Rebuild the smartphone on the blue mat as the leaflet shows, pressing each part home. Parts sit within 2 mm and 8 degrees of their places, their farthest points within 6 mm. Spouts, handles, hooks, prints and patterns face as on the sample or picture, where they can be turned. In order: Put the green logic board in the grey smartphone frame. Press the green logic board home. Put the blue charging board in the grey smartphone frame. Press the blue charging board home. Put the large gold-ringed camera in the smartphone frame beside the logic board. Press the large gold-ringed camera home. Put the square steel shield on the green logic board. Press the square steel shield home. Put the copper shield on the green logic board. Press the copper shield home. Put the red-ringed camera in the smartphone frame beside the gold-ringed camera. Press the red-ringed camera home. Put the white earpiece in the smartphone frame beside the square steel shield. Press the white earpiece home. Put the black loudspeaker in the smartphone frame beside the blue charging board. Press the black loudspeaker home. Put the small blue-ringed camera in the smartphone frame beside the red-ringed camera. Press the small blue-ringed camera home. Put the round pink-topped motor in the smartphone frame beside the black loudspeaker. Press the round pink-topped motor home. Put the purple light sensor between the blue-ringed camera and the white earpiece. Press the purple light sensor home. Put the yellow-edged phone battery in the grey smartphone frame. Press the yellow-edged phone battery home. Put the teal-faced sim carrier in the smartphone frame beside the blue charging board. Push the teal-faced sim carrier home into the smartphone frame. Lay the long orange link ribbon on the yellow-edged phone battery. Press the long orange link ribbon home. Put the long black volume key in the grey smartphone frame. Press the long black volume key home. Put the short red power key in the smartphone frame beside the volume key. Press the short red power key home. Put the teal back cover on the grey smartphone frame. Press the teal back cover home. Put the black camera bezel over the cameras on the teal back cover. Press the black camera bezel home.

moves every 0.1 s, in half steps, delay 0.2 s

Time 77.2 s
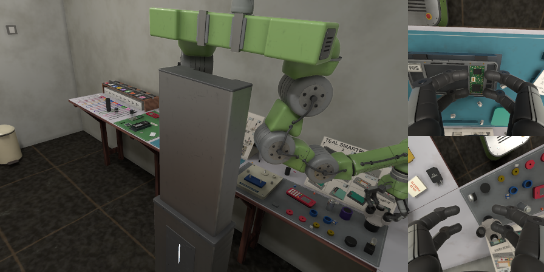C526 R671651425500600500457500590053t518466634i518535635m482535635r482465635e595602420 L482694596500600501423499564024t519520630i518480631m482480631r482520631e490617520

Lt500497500i500504500m500504500r500496500
Lt500500499i500503498m500503498r500497498
L499502497t500501500i500501500m500501500r500498500
L499506497t500500499i500502499m500503499r500497499
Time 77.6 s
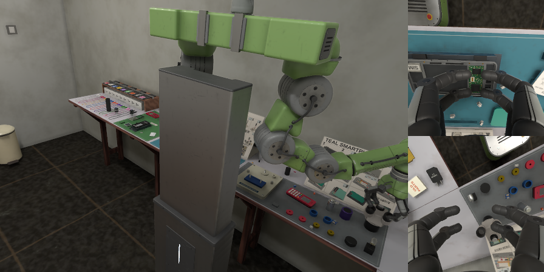C526 R671651425500600500457500590053t518466634i518535635m482535635r482465635e595602420 L482694596500600500423500564014t519515630i518485630m482485631r482515631e490617521

L501512498t500497499i500506498m500506498r500494498
L501516498t500499500i500501500m500501500r500499500
L501524494t500498500i500503499m500503499r500496499
L500530491t500500502i500498502m500496503r500501502
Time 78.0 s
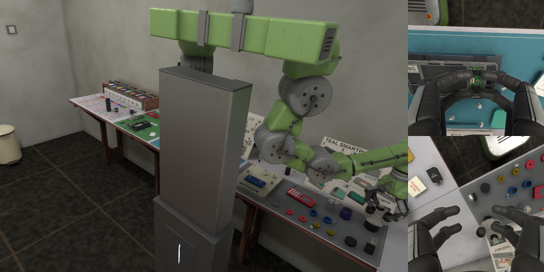C526 R671651425500600500457500590053t518466634i518535635m482535635r482465635e595602420 L482695596500600500423500564011t519514629i518487629m482489629r482513629e490617521

L501532489m500496503r500502502
Li500498503m500495504r500502503
hold
Lt500501503i500497504m500494505r500502503
